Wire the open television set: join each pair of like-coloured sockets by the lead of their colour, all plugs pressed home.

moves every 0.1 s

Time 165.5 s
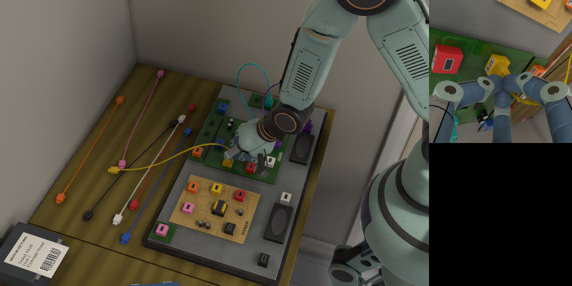C550 R515754451454586523421449532000t500494645i507507645m494506647e564616431

R498500501
R498499501
R498498500
R499497500
hold
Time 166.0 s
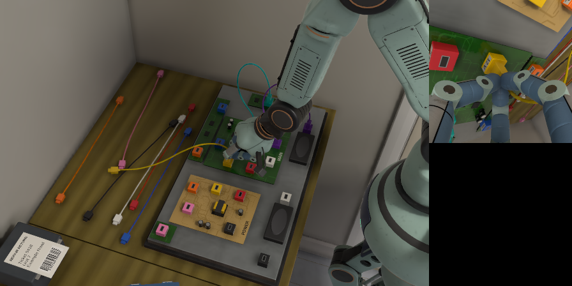C550 R514753451455586523420450533000t500492646i508503646m494503647e565615431

Rt500504498
Rt500505497i493497496m510495494
Rt500506497i492497495m511494493
Ri492496495
Rt500501499i497499498m505497496
Rt500491500i506505500m494504498
Rt500485501i512508502m486508500
R500499500t500486501i513509501m485509500
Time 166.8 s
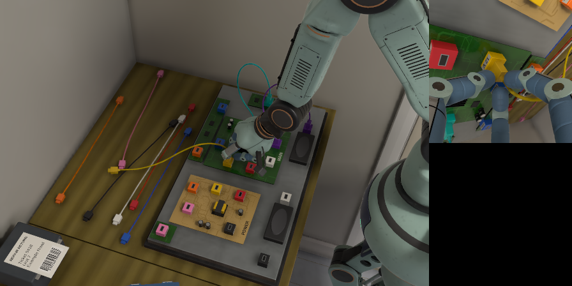C550 R514753451455586523420450533017t500482646i514508646m487507646e565615431

Ri509506501
Rm495503500
hold
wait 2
R502497499
R508483496501500502500
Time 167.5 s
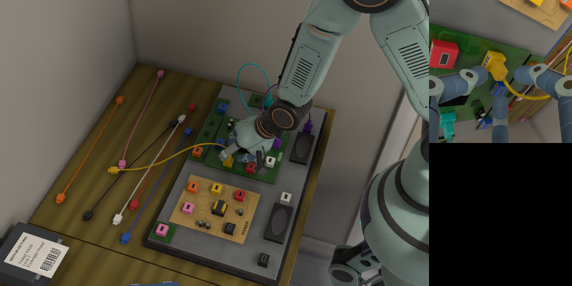C550 R514752451455586523420450533031t500477646i521512646m480512646e566614431

R511469492501500505500
R498465492496505508500
R480468495491511510500
R467476499486517509500
R463484501482521508500
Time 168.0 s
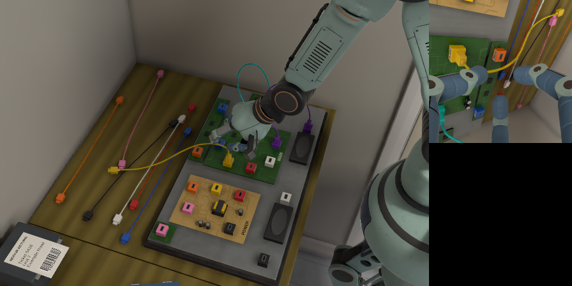C550 R508736448447582521434444550031t500476646i521512646m480512646e579606426

R462489501481523507500
R462490502481524506500
R461490502480524504500
R461491502480523503500
R460492503480523503500
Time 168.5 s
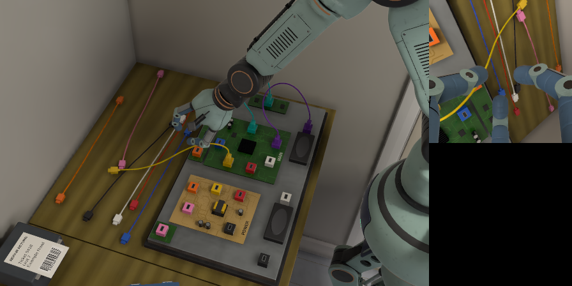C550 R485730449448584513474470592031t500476646i521512646m480512646e573609427

R460493502481524502500
R459493502482525502500
R458494502482525502500
R459496503482526502500
R458498504482526501500
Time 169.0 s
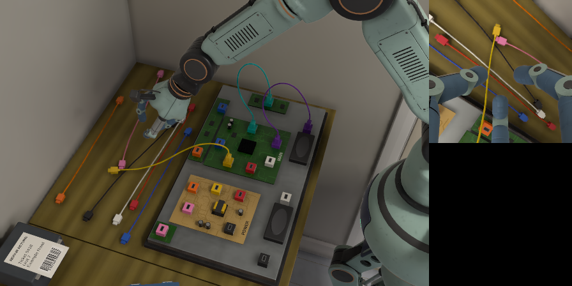C550 R463727451451587507521504598031t500476646i521512646m480512646e562617430

R458501503483526501500
R459505503483526501500
R462511503483526500500
R466518503484526498500
R474527502485527496500
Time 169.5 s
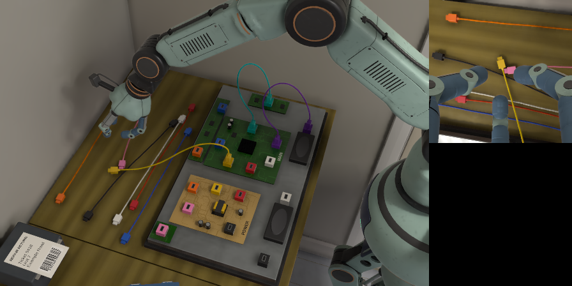C550 R445732452455589503561528574031t500476646i521512646m480512646e547633433

R483533501485527494500
R489536500486526494500
R492537501488527493500
R494537501489527493500
R494536500490525493500
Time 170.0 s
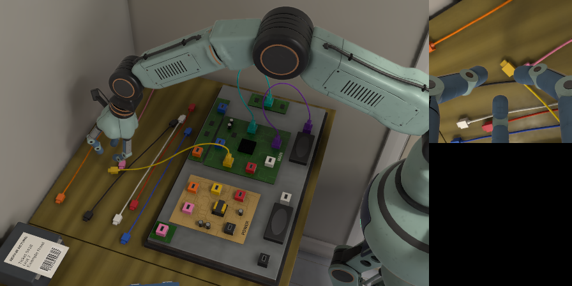C550 R438754452470595499593529522031t500476646i521512646m480512646e535654435

R496534500493518495500
R497531500496510497500
R498519500
R500507500
R500500500500500500500
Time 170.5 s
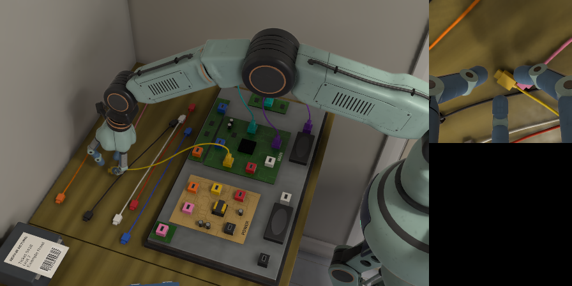C550 R437764452474597498596526508031t500476646i521512646m480512646e531667436

hold
hold
hold
hold
R500503498501501500500
R500506497
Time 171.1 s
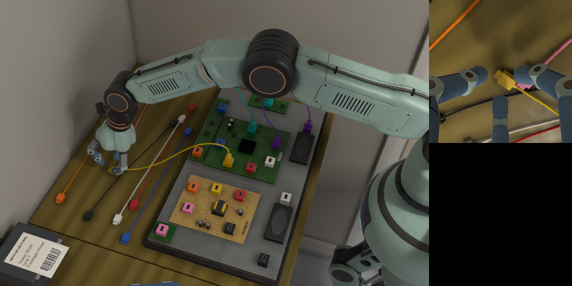C550 R437765452474597498596526507031t500476646i521512646m480512646e531667436

R500508498500501500500
R500508500
R500508500
R500507500
hold
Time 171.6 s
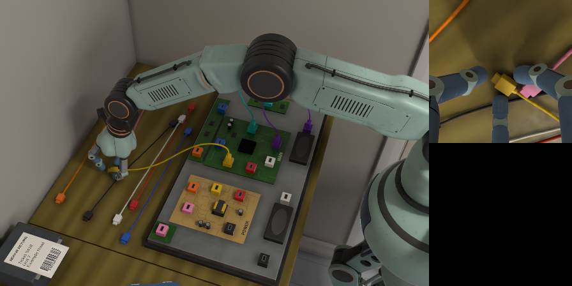C550 R437769451474597499596526506031t500476646i521512646m480512646e530670435

hold
Rt500505500i497498501m503498501
R500502500
Rt500505500i496498500m504498500
R500502500t500505500i495498500m505498500
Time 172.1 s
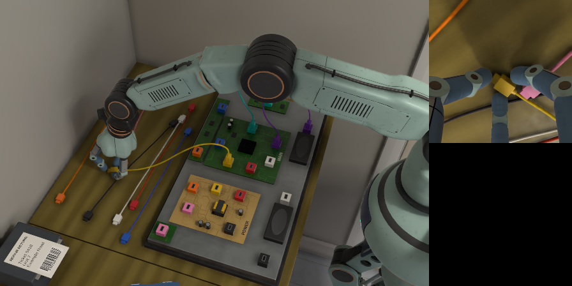C550 R437769451474597499596526506023t500482646i518510647m483509646e530670435

Rt500505500i495498500m505498500
Rt500505500i496498500
Rt500505500i498499500m500501500
R500501500t500505500i500501500m500501500
R500499500t500505500
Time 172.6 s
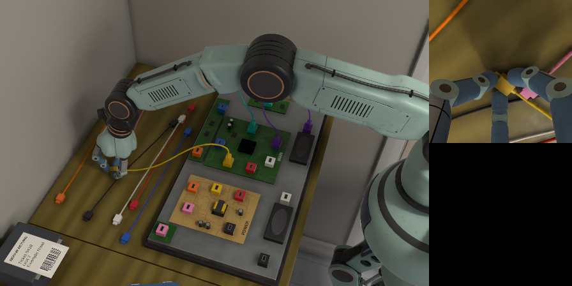C550 R437769451474597499596526506015t500489647i515508647m485508647e530670436

R500496500t500501499i498499499m502500499
R500492500t500503498i493496497m506497497
R500489500t500505496i490494495m510494495
R500486500t500508496i488494494m511494494
R500485500m511495495
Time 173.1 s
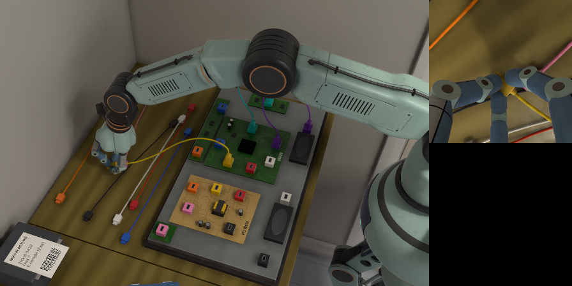C550 R437764451474597499596526506009t500493644i514506646m486506646e531666435

R500490500t500504498i489495495m511496495
hold
hold
hold
hold
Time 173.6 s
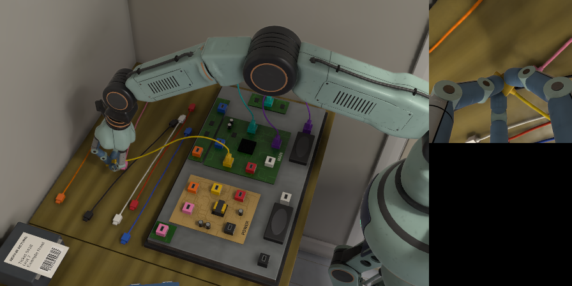C550 R437762451474597499596526506007t500495643i514505646m486506646e531665435

R500500484500496500500
R500501469500491500500
R500507469500491500500
R500513477500493500500
R500510488500496500500
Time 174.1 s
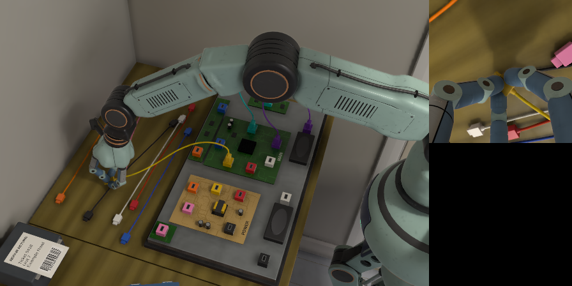C550 R438765439475597496595526518007t500495643i514505646m486506646e530664430

hold
hold
hold
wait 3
R499500501
hold
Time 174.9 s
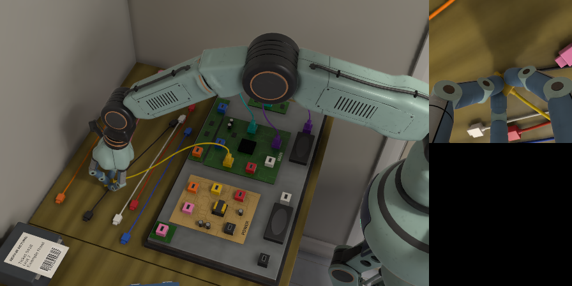C550 R437765439475597495595526519007t500495643i514505646m486506646e530665430

R500500500
hold
hold
R500504500
R500509500
R500509500
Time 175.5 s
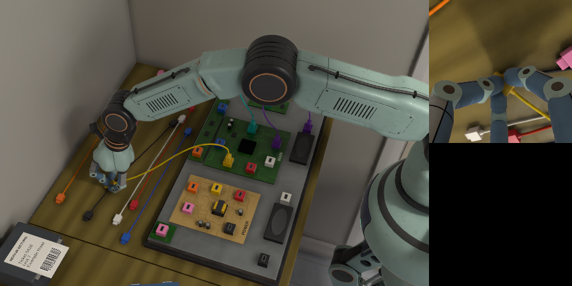C550 R437768438475597495595526519007t500495643i514505646m486506646e530666430

R500506500
R500503500
hold
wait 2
Rt500497501i493499497m506499497
Rt500488503i501504499m499503500
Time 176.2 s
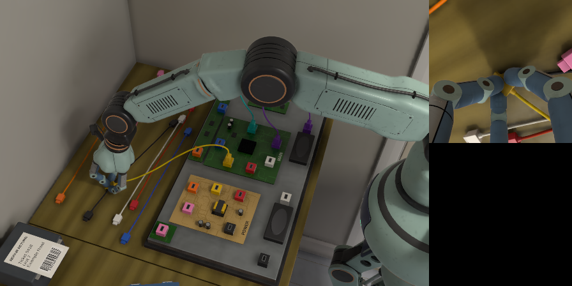C550 R437768439474597495595526519007t500495643i514505646m486505646e529667430

Rt500483503i506507500m494506501
Rt500483503i507507501m493507501
Rt500489501i506506501m494506501
Rt500496501i503502501m497503501
hold
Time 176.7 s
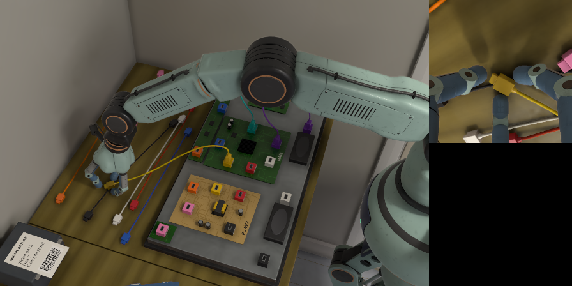C550 R437769439475597495595526519032t500475647i520512646m480512646e529667430

Rt500501500m498501500
hold
R500500500
R500497500
R500492500m501500500
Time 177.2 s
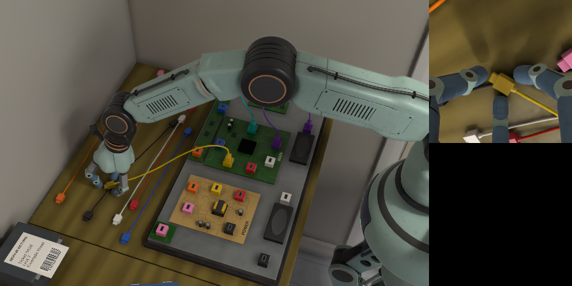C550 R437768439475597495595526519033t500476647i521512647m479513646e529667430

R500486500m501499500
R500484500
R500489500
hold
hold
hold
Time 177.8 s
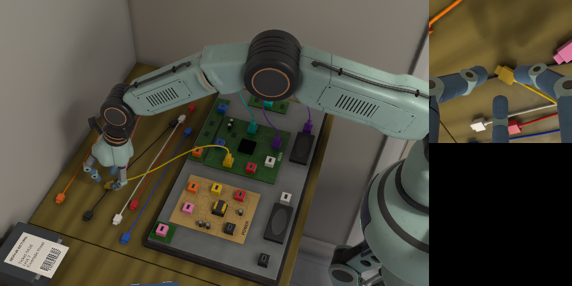C550 R437763439475597495595526519032t500476647i521512647m479512646e531663430

R503493501498499505500
R506487503497498510500
R509486504496497512500
R510491504496497513500
R508493505497497512500
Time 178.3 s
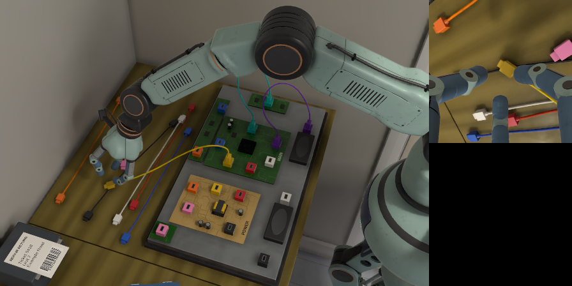C550 R440757440459590489588543520032t500476647i521512647m479512646e536650433

R507495504498498510500
R507496503498498508500
R506497502498498507500
R505499502498498507500
R505501503498499507500
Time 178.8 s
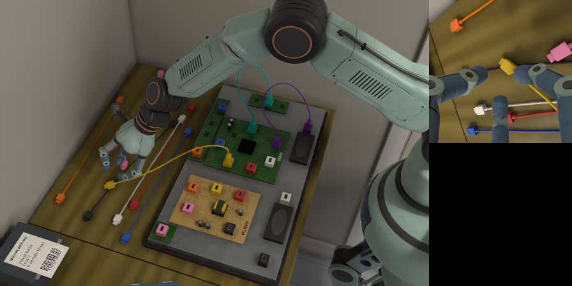C550 R443755441445582483579557521032t500476647i521512647m479512646e540645436

R504503502498499506500
R503505501498498506500
R502507500498498507500
R500508500498498508500
R499508500498498509500
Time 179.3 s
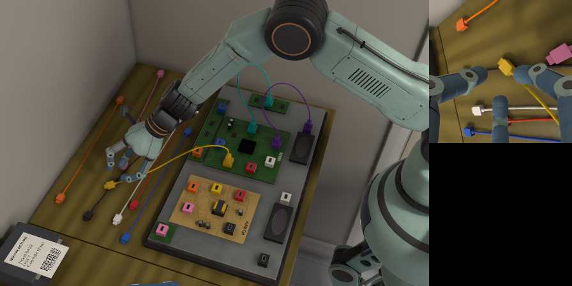C550 R444758442435573479570568521032t500476647i521512647m479512646e540646439

R499510500498498509500
R497516500499499507500
R496520499500500504500
R497514499500500502500
hold
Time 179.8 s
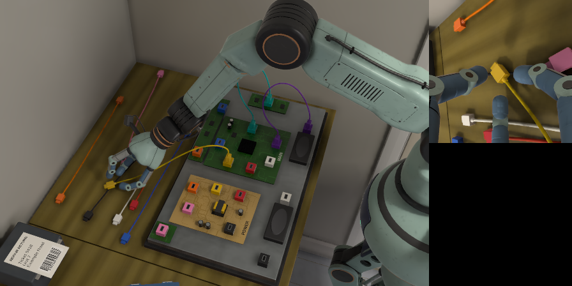C550 R442765441428566477562575521032t500476647i521512647m479512646e537653441

R500500500
hold
hold
hold
R498502499499500501500t500505500i495497500m504498500
R496505497
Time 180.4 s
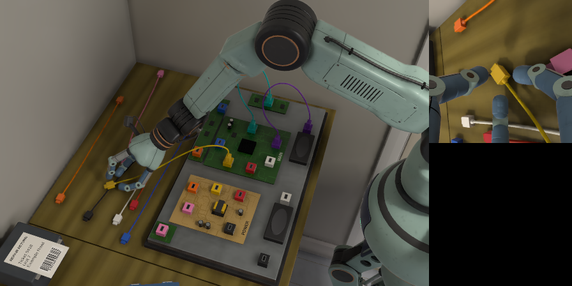C550 R442766441428565476561576520028t500479647i519511647m481511646e537654441

R497507498499500501500t500505500i495497500m504498500
R499507499t500505500i495497499m504498500
R501506500t500505500i495497499m504498500
R500505500t500505500i495498500m504498500
R500505499t500505500i495499500m504498500
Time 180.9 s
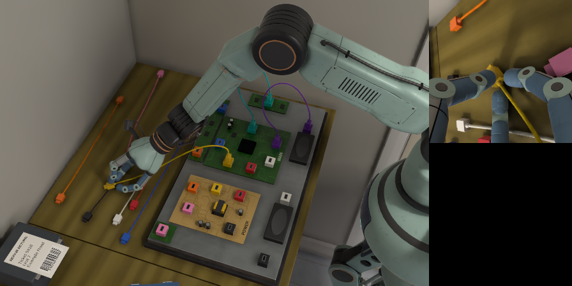C550 R441768441427564476561577520012t500486647i512505646m487507646e535657441

R500504499t500505500i496500501m504498501
R500504499t500505500i495500501m504499501
Rt500500499i495500500m504499500
R499504499t500499499i494500500m506498500
Ri494500500m502501500
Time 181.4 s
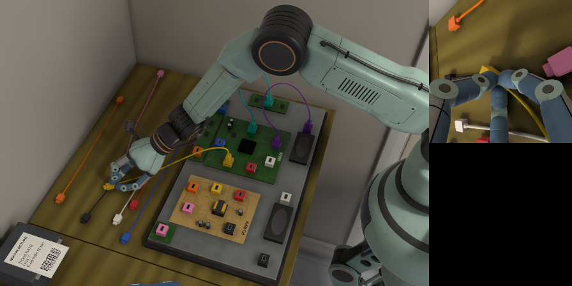C550 R441769441427564476561577520005t500488647i509501647m491504647e535657441

Ri494500500
R500502499i494500500
R500499499i493500499
R500496499t500505498i491499496m509497496
R499493500t500507497i490497494m511496495
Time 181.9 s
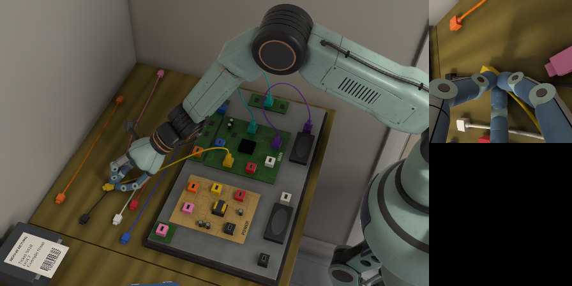C550 R441768440427564476561577520001t500489646i505501648m491504647e535657441

R500489500t500506498
R500485500
R500484500i491497495
R500489500
hold
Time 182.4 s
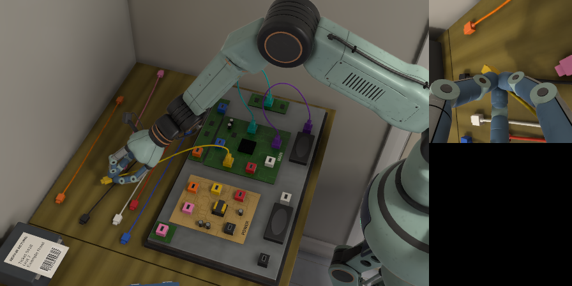C550 R441761440427564476561577520000t500490646i505501647m492503647e537652440

hold
hold
hold
B496500500
B485500500
B475501500
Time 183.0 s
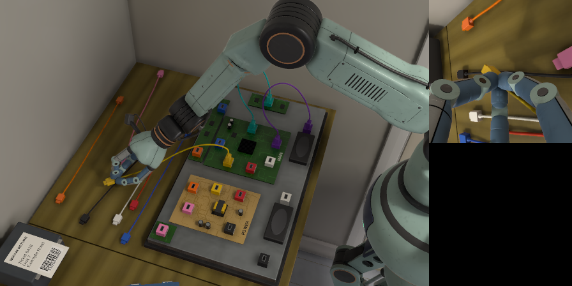C550 R444762439428564476561576520000t500490646i505501647m492503647e540651440

B474501500
B484501500
hold
hold
hold
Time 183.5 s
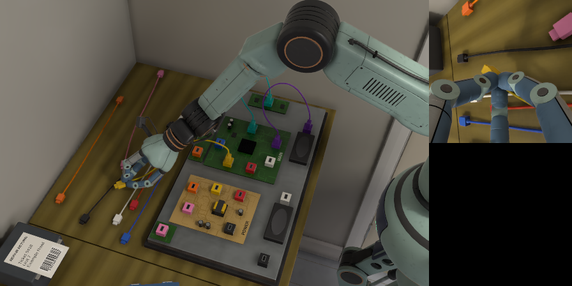C550 R450762437427564476561577520000t500490646i505501647m492503647e547651437

hold
hold
hold
hold
R500490500506496500500
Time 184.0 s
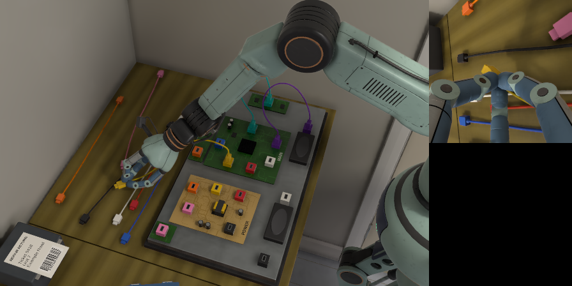C550 R450761437428565476561576521000t500490646i505501647m492503647e546652437

R502479500512491500500
R503474499518487499500
R504477499521484498500
R509479498523483498500
R515483498524483497500
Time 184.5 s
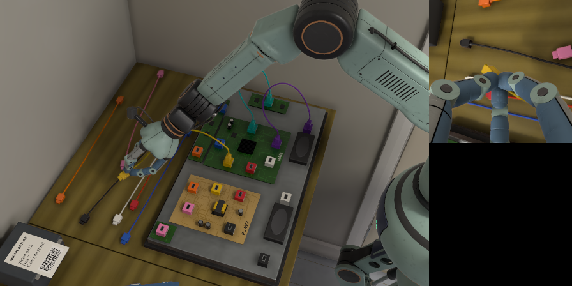C550 R454749437434573483551560562000t500490646i505501647m492503647e552640433

R519487497524483496500
R521491497523482495500
R523494497523482495500
R523495497523483495500
R523496496523482496500
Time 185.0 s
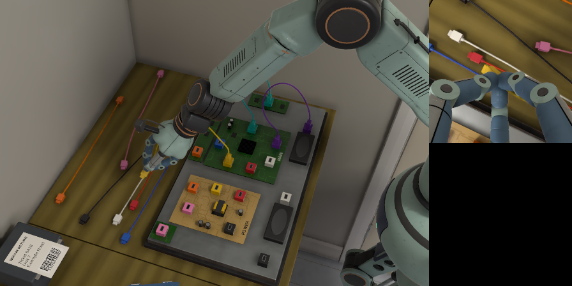C550 R465745436443582498527521594000t500490646i505501647m492503647e558629427

R523497496523482497500
R523498496523482497500
R523498496522482497500
R524499496522481497500
R525499497521480498500
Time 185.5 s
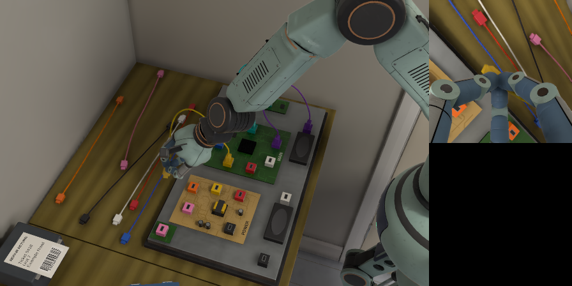C550 R478743434445582514492478597000t500490646i505501647m492503647e564622421

R525500497520479498500
R525500497519478498500
R525499496519477498500
R526499496518477499500
R527499497517477499500
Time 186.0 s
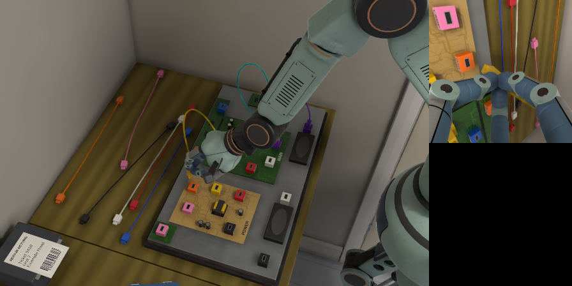C550 R492743432439577519455447572000t500490646i505501647m492503647e569617419

R528500497516476499500
R529502497515476500500
R527504497513478500500
R521510497509482499500
R513515498505487498500
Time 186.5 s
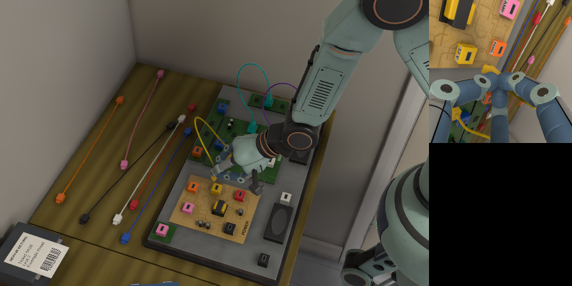C550 R505746431433574511433434535000t500490646i505501647m492503647e572615421

R506512500502493499500
hold
hold
hold
R500504498501501500500
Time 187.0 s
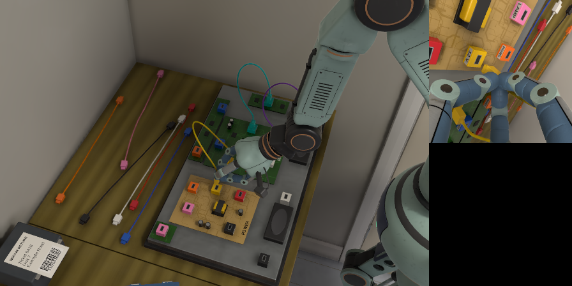C550 R506748431433574509432434532000t500490646i505501647m492503647e570617423

R500508497502501500500
R500509498
R500506499501500501500
R500503500
hold
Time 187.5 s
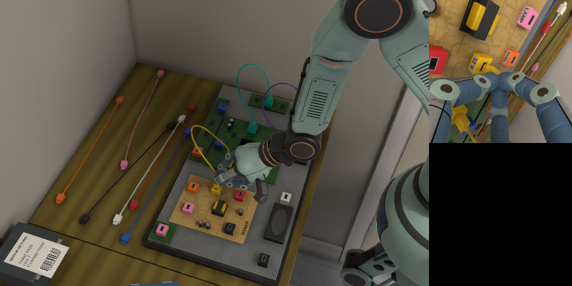C550 R506751430433573511432433531000t500490646i505501647m492503647e566620422

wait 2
R500501500
R500503500499499500500
R500504500
R501504500
R501505500
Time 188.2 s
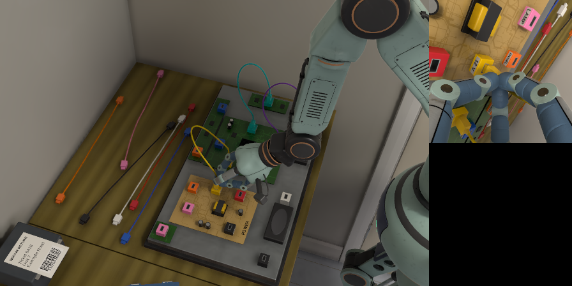C550 R506752430432573510432433531000t500490646i505502647m493504647e566621423

R502507500t500504498
R502508499
R502509499500500499500m509494495
R501510499
R501510499
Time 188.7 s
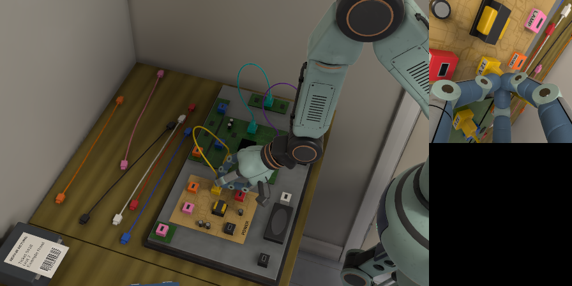C550 R507754430432573511433432530001t500492645i506504648m493507647e564623423

R501508499
hold
hold
hold
R499504500
R498501500
